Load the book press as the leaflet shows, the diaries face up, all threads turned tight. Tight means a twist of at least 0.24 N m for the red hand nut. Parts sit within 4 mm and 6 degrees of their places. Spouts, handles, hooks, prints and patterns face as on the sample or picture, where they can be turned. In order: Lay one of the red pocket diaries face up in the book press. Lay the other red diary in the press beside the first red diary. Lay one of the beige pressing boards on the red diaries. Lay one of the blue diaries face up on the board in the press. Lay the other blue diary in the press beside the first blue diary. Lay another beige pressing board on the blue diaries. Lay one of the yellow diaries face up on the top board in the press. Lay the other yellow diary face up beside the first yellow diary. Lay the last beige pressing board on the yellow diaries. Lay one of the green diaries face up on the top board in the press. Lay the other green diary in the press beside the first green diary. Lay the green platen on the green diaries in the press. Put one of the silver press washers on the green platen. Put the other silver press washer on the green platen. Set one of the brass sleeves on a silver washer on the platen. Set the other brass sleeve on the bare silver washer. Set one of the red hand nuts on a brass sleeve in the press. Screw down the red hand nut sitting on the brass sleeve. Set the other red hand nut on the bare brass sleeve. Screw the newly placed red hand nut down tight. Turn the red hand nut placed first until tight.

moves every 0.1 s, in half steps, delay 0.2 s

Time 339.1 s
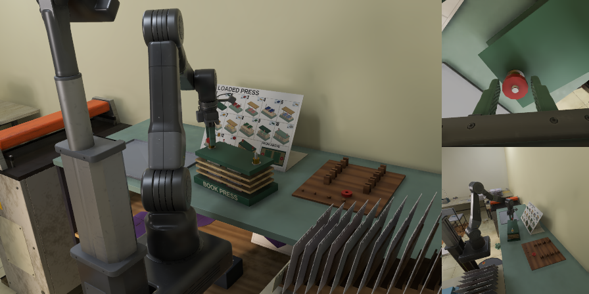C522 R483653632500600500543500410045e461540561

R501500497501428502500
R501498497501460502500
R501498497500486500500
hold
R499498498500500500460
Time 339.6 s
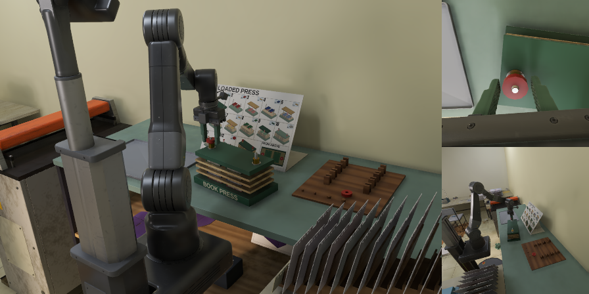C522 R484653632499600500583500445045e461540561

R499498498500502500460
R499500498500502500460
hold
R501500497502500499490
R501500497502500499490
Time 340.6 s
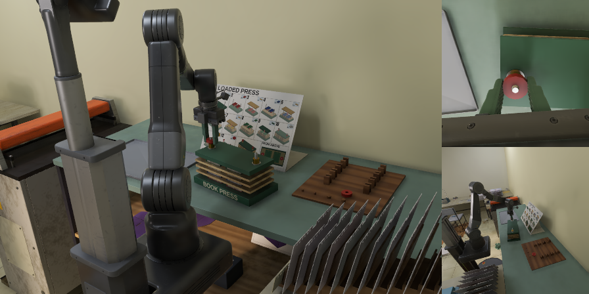C522 R483653632500600500569500428033e461540561

R501500497500608500500
R501500497500608500500
R501500497500608500500
R501500497500608500500
R501500497500608500500
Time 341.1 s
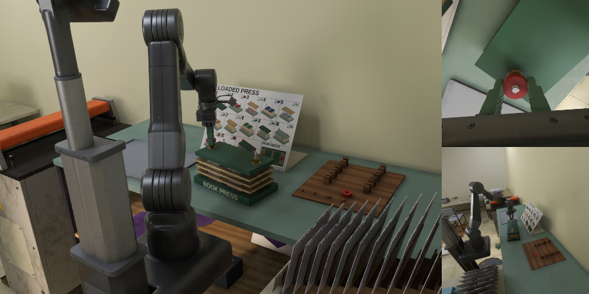C522 R483654632500600500477500403033e461540561

R501500497500608500500
R501500497500608500500
R500500496500610500500
R500500496500610500500
R500500496500608500500
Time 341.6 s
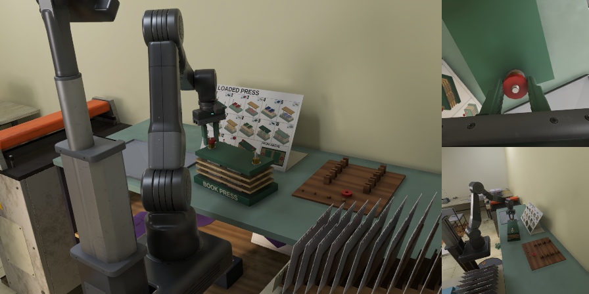C522 R483654632500600500404500471033e461540561

R500500496500608500500
R500500496500608500500
R500500496500608500500
R500500496500608500500
R500500496500608500500
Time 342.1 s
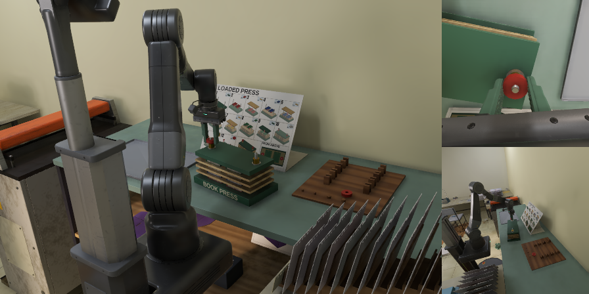C522 R484654632500600500426500567033e461540561

R500500496500608500500
R498500496500608500500
R498500496500610500500
R498500496500610500500
R498500496500608500500
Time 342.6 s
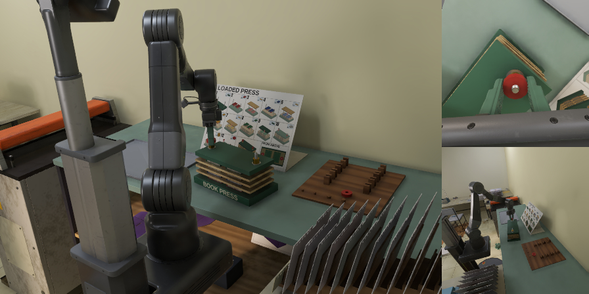C522 R484654632500600500520500598033e461540561

R498500496500608500500
R498500496500606500500
R499500498500592500500
R499500498500572500512
R499500498500540500500
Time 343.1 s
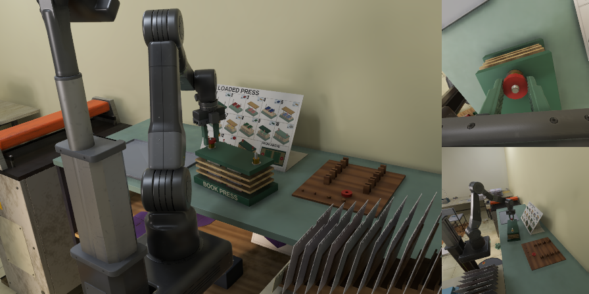C522 R484654632500600500589500545033e461540561

R499500498500514500500
hold
R501498497
hold
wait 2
R499486498
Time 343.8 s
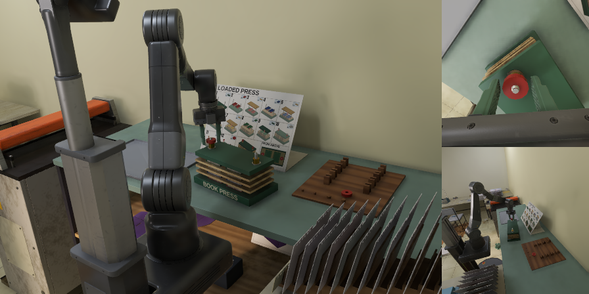C522 R484654632500600500598500521045e461540561

R501470497
R512454492
R528448485500498500500
R557470471500496500500
R582496459500496500500
R596510455500496500500
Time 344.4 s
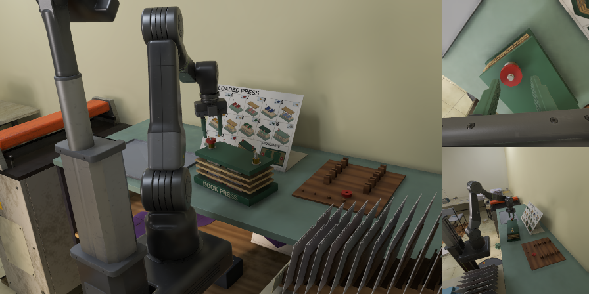C522 R486645630500600500598500521045e462538556

R596512455500494500500
R596514455500494500500
R595514453499496498500
R593514454499496498500
R594516456500494500500
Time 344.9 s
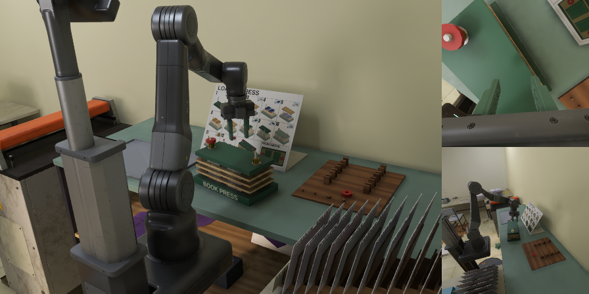C522 R514647617499600500597501526045e473538553

R594516456500494500500
R593518454499496498500
R591520455501496497500
R592522457499494498500
R591522455499494498500
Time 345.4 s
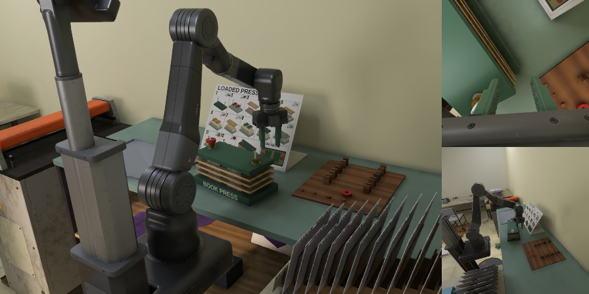C522 R540652605499600500595501530045e486541554

R591524455500496500500
R590526456500496500500
R591530457499494498500
R588532457499494498500
R586534457501496497500
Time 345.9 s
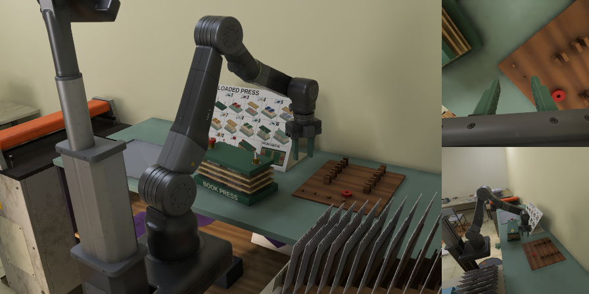C522 R566660593499600499594501535045e503548556

R586538457501496497500
R583542461500494500500
R569548468
R550552474499498498500
R526544485
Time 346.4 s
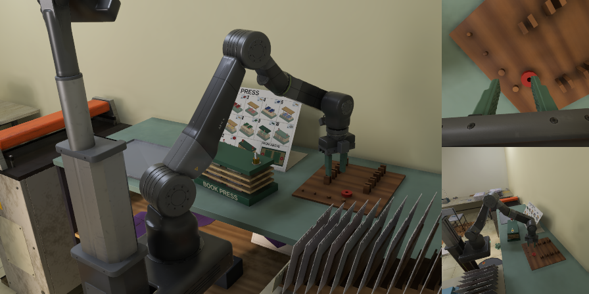C522 R588669583499600500592501540045e518558556

R509532496
R500516500
hold
hold
hold
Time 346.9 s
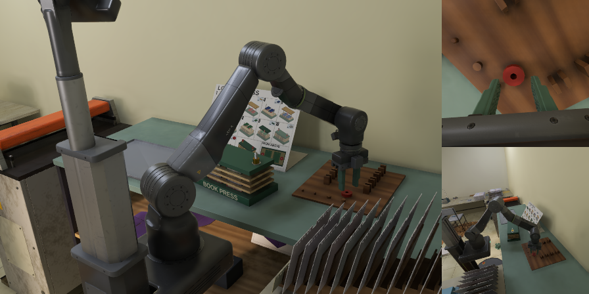C522 R596680580500600499591501541045e526565557

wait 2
R496496500
R494496501
hold
R498498501
hold
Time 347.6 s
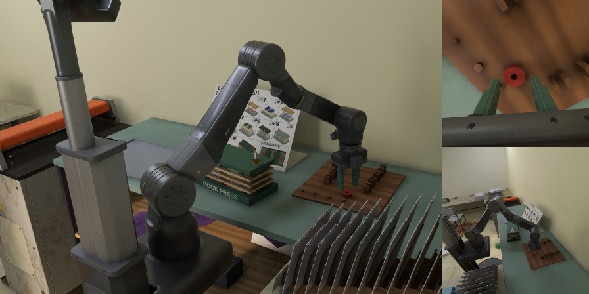C522 R595680580500600499591500541045e525565557

R497500499
R496508500
R496516500
R496522500
R495524498
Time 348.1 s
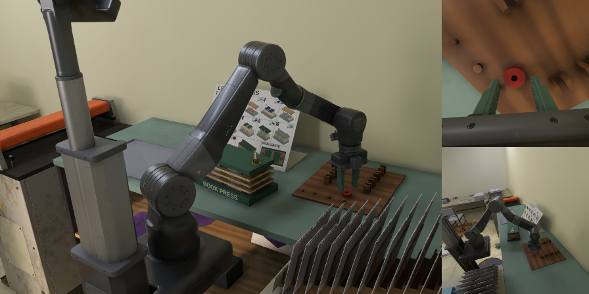C522 R595682580500600499591500541045e526566558

R496524500
R497520499
R497510499
hold
hold
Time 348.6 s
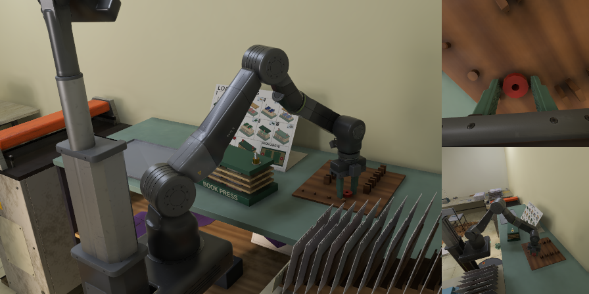C522 R595688580500600499591500541045e528568559

R498498501500498500460
R498498501500498500460
R497498499500500500460
hold
R497498499500500500466
hold
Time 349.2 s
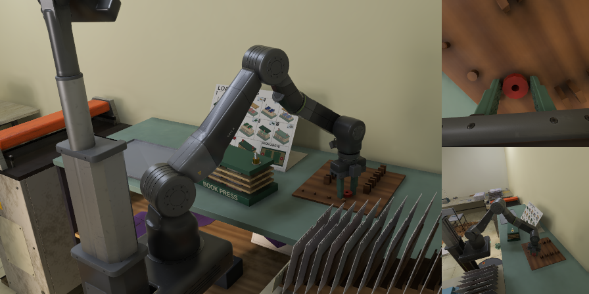C522 R595688580500600499591501541034e528568559

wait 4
R498484501
R497466499
R489442501502498499500
R475424503500492500500
R448420507500482500500
R424426512500474500500
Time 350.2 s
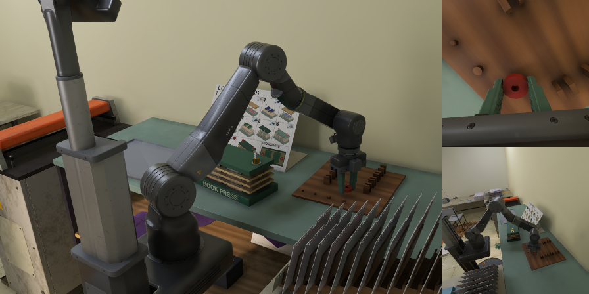C522 R594679580500600500591500543034e523562556

R409432514500470500500
R405438514498468501500
R405442514498466501500
R403444515501466502500
R400446514501466502500
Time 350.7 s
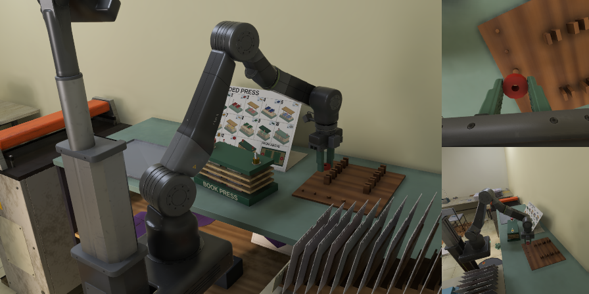C522 R572660584501600499576500565034e501546551

R399450515500466500500
R397458515500466500500
R395466516501466502500
R400476514499468503500
R411484513499472503500
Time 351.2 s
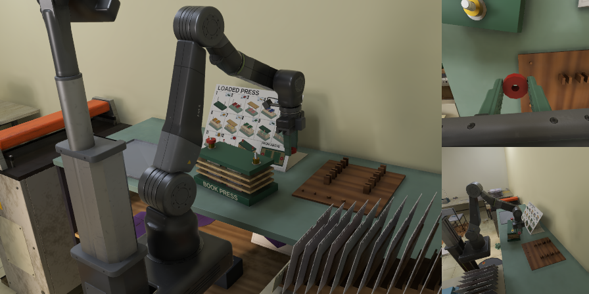C522 R544647588501600500551500586034e480536542

R434494511501480502500
R457500507500488500500
R478502501500494500500
hold
hold
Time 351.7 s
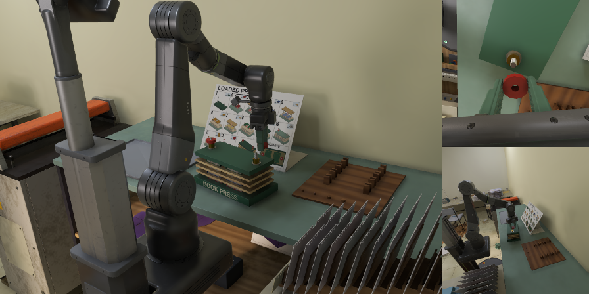C522 R526644591500600499533501595034e471533537

hold
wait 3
R502500499
hold
hold
hold
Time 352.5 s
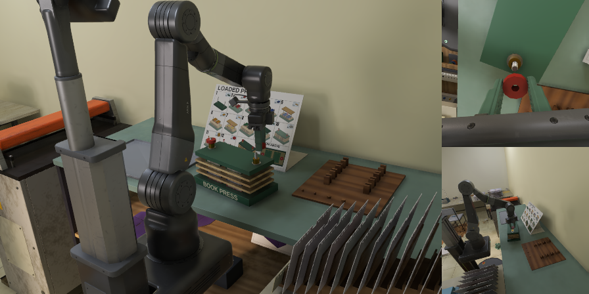C522 R526645591500600499532500595034e472533538

R497500499
R494502501
R492504502
R492504502
R492504502
R492506502
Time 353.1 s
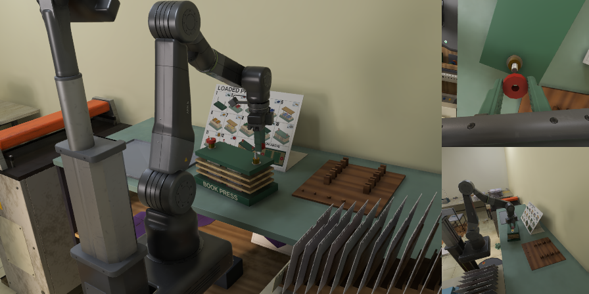C522 R525645591500600499532500595034e471533538

R492506502
R490506502
R489504501
R492504502500504500500
R496504500500510500500
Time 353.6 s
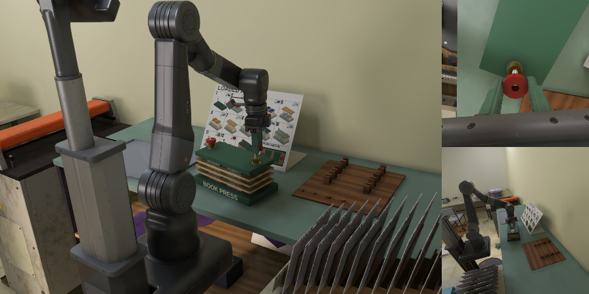C522 R523647592500600499533500595034e471533539

R497506499500516500500
R497506499500520500500
R499508498500524500500
R500506500502524499500
R500504500502518499500
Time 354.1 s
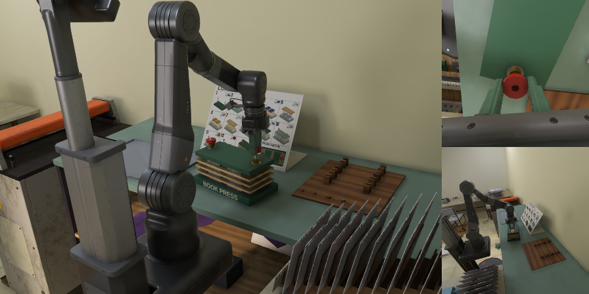C522 R522649592500600499543501590034e471533539

R499502498500510500500
hold
hold
R499502498500516500500
R499506498500532500500
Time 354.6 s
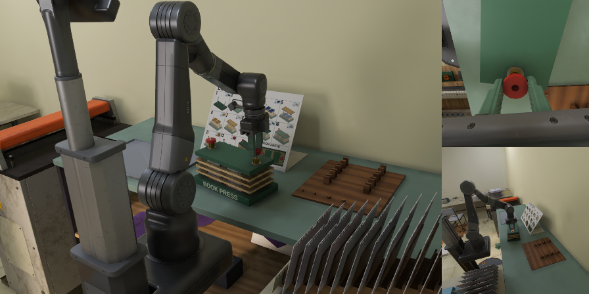C522 R522650592500600499555500583034e472534540

R500508500500538500500
R498508501500538500500
R497508499500538500500
R499508498500540500500
R500504500500554500500
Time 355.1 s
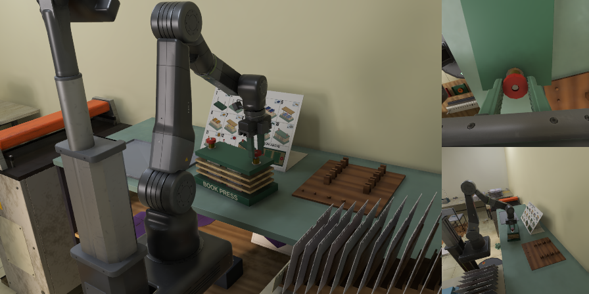C522 R522652592500600499575501566034e472534541

R499502498500570500500
R499502498500576500500
R499502498500576500500
R499502498500566500500
R499502498500552500500
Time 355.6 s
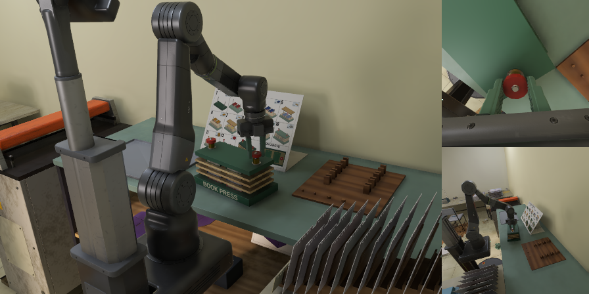C522 R522653592500600499600501508033e473534542

R499502498500530500500
hold
hold
R499500498
hold
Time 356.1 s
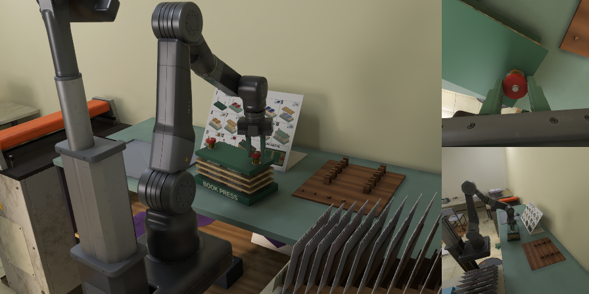C522 R522653592499600500597501476033e473534542

hold
hold
R499500498500500500512
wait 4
R500498500
R500498500500498500500
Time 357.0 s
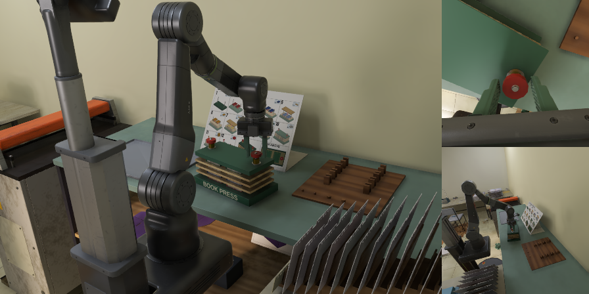C522 R522653592499600500597501476045e473534542

R499500498500476500500
R499502498500448500500
R499502498500422500500
R500500500502402499500
R500500500502394499500
R499500498500392500500
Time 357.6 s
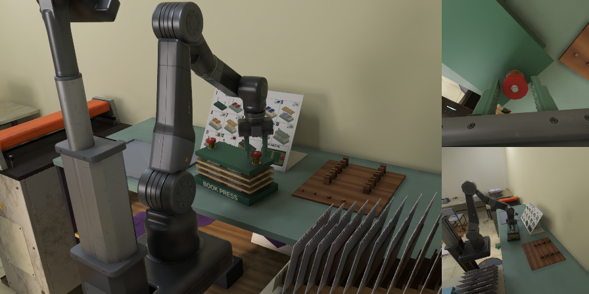C522 R522653592500600499598501522045e473534542

R499500498500392500500
R499498498500392500500
R499498498500392500500
R498498501500392500500
R500500500500392500500
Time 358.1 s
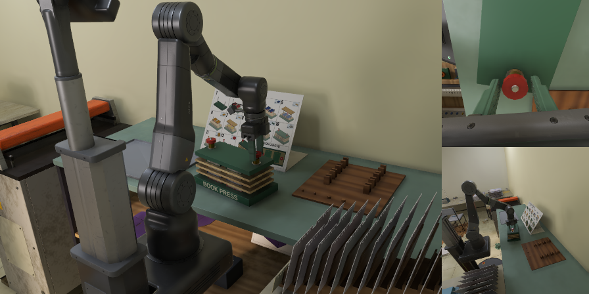C522 R522653592500600500531500595045e473534542

R499500498500392500500
R499500498500392500500
R499498498500392500500
R499498498500392500500
R500500500500390500500
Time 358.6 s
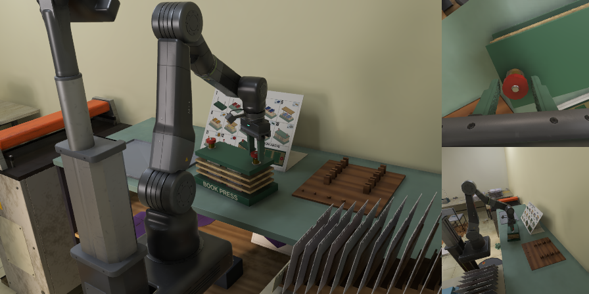C522 R522653592500600500442500582045e473534542

R500500500500390500500
R499500498500392500500
R497498499500392500500
R497498499500392500500
R499500498502392499500
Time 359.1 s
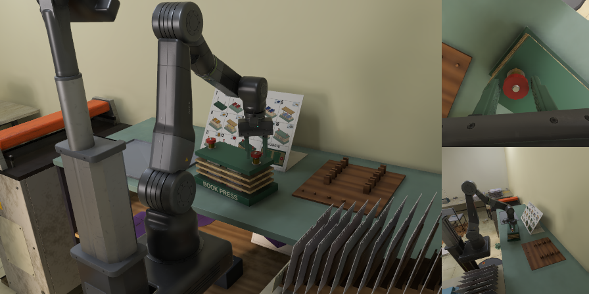C522 R522653592500600500400500492045e473534542

R499500498502392499500
R499498498500392500500
R500498500500392500500
R500500500500392500500
R499500498500392500500
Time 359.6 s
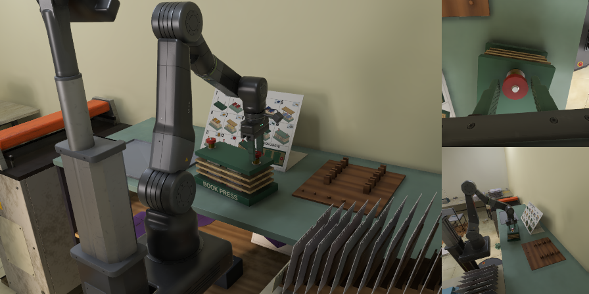C522 R522653592500600500456500410045e473534542

R499498498500404500500
R499498498500424500500
R499500498502454499500
R499500498502482499500
hold
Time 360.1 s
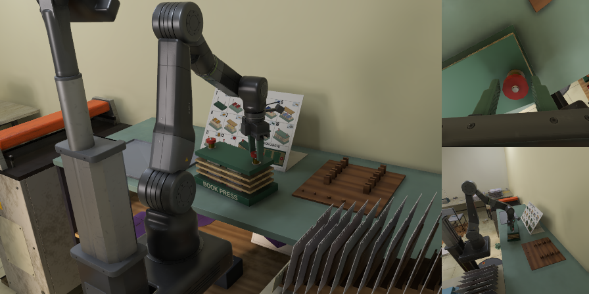C522 R522653592499600500545500411045e473534542

R500498500500500500460
R500500500500500500460
R499500498500500500460
hold
hold
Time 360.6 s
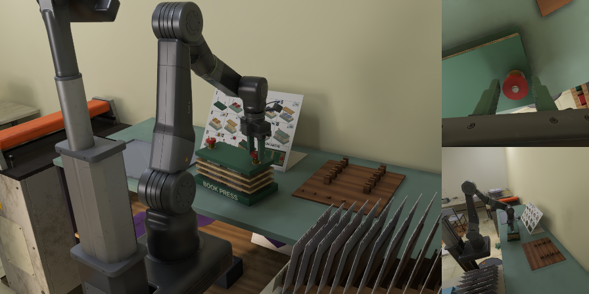C522 R522653592499600500552500415045e473534542

R499498498500502500490
R499498498500504500490
R499498498500524500490
R499500498500552500500
R499500498500578500500
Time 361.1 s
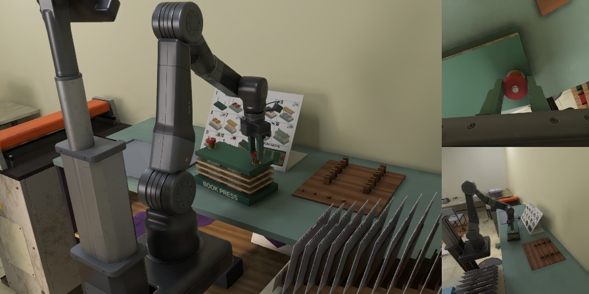C522 R522653592500600500551500414033e473534542

R499500498500598500500
R500500500500608500500
R500500500500608500500
R500500500500608500500
R500500500500608500500
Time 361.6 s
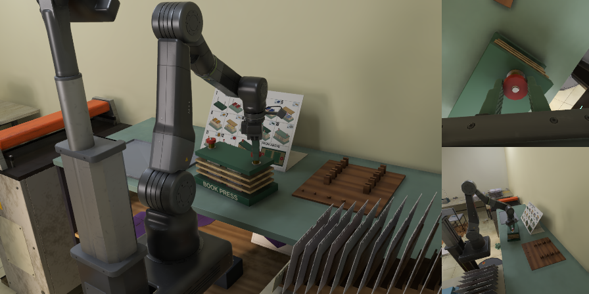C522 R522653592500600500467500406033e473534542

R500500500500608500500
R500500500500610500500
R500500500500610500500
R500500500500608500500
R500500500500608500500
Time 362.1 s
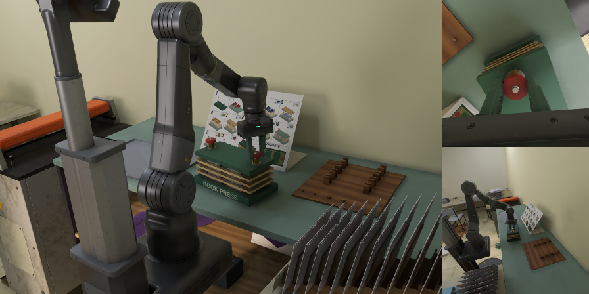C522 R522653592500600500405500470033e473534542

R500500500500608500500
R500500500500608500500
R500500500500610500500
R500500500500610500500
R500500500500608500500
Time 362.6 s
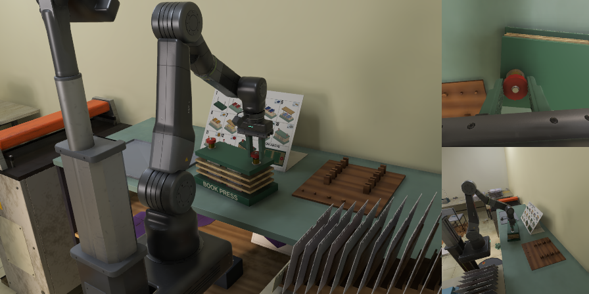C522 R522653592500600500433501574033e473534542

R500500500502608499500
R500500500502610499500
R500500500500610500500
R500500500500608500500
R500500500502608499500
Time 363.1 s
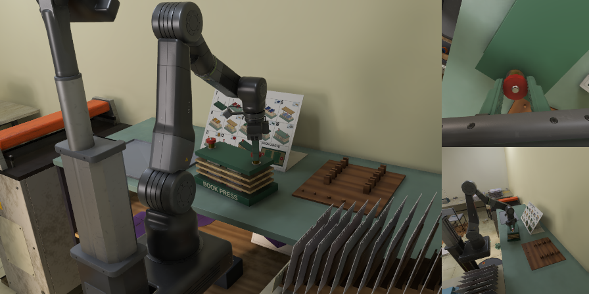C522 R522653592500600499520501598033e473534542

R500500500500608500500
R499500498500608500500
R499500498500608500500
R499500498500596500500
R499500498499578498512
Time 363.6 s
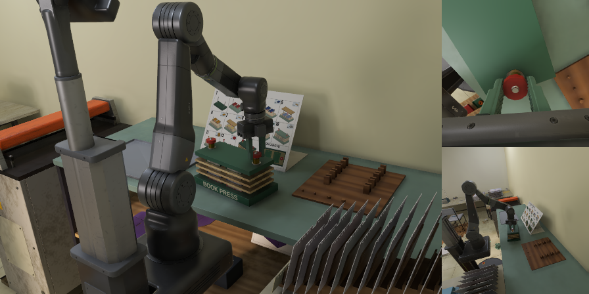C522 R522653592500600500594501533033e473534542

R499500498500548500500
R499500498500518500500
hold
hold
R500498500
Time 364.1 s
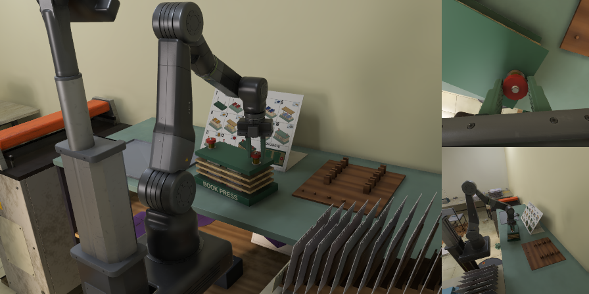C522 R522653592500600500597500475045e473534542

hold
hold
R499500498500470500500
R499500498500438500500
R499498498500416500500
R499498498500400500500
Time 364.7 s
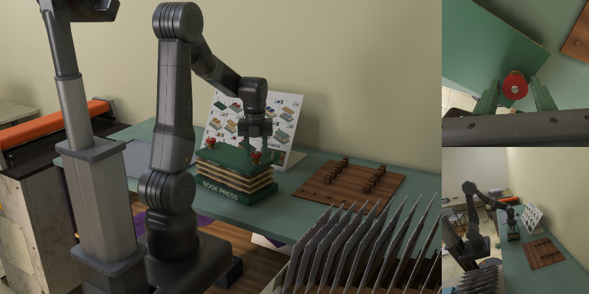C522 R522653592500600499600500498045e473534542

R499498498500392500500
R500500500500392500500
R500500500500392500500
R499500498500392500500
R499498498500392500500
